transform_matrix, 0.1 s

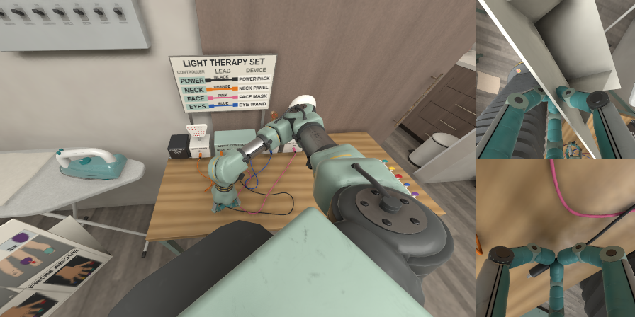R 355 -165 879, 3 5 -100, -96 29 -2, 5, tips 0 -10 132, 10 6 130, -8 6 132. L 345 426 1166, 4 1 -100, 94 34 4, 0, tips 0 9 145, 5 -4 145, -5 -5 145. Base. Head -35 48. Camera 90 -44 1482, 54 -38 -74, -57 -82 0
right matrix: -0.290 -0.956 0.034 0.355 -0.955 0.292 0.049 -0.165 -0.057 -0.018 -0.998 0.879; gripper: 0.005; thumb: 0.000 -0.010 0.132; index: 0.010 0.006 0.130; middle: -0.008 0.006 0.132
left matrix: -0.340 0.940 0.037 0.345 0.940 0.340 0.009 0.426 -0.004 0.038 -0.999 1.166; gripper: 0.000; thumb: 0.000 0.009 0.145; index: 0.005 -0.004 0.145; middle: -0.005 -0.005 0.145
base: 0.000 0.000 0.000
head: -0.612 0.838

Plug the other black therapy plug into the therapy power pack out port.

right matrix: -0.480 -0.877 0.030 0.370 -0.876 0.481 0.027 -0.169 -0.038 -0.013 -0.999 0.896; gripper: 0.002; thumb: 0.000 -0.008 0.131; index: 0.011 0.006 0.131; middle: -0.006 0.004 0.130
left matrix: -0.340 0.940 0.039 0.345 0.940 0.340 0.010 0.426 -0.004 0.041 -0.999 1.167; gripper: 0.029; thumb: 0.000 -0.015 0.130; index: -0.023 0.014 0.120; middle: 0.023 0.014 0.120
